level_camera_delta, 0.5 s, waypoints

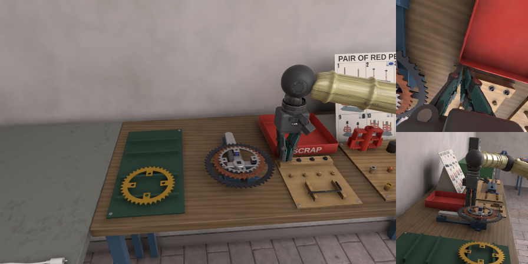R 258 514 670, 0 100 0, 100 0 8, 8. Camera 558, -1 55 84, 100 2 0

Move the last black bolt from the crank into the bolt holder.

R500506500500500500492
